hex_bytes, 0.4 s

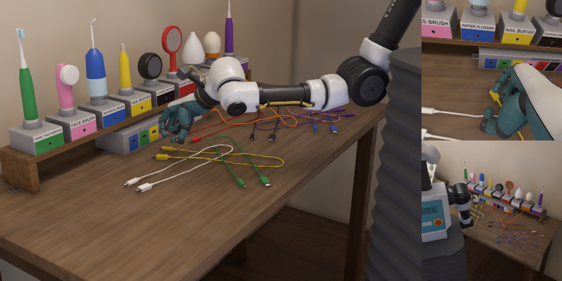R -109 469 1155, -38 89 -25, -55 0 83, 16, tips 17 25 107, 17 69 108, 7 43 74, -10 40 66, -21 39 59. Base. Camera 533, 0 38 93, 100 1 0

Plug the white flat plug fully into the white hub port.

7FF8098058107FD7E9D4C8008008008008008008008008008008008008008008007EB7FAA1D
